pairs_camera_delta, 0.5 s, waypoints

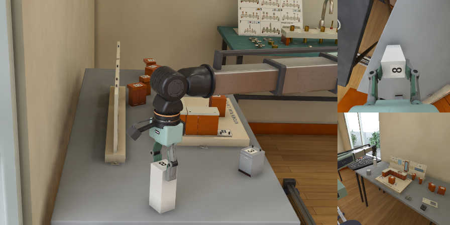R -13 144 1369, -5 93 37, -59 -33 74, 50. Camera 717, 5 -93 -37

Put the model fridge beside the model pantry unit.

position x=+11 y=-39 z=+4 rotation rx=-0.1 ry=+1.4 rz=+0.5 grip=-10
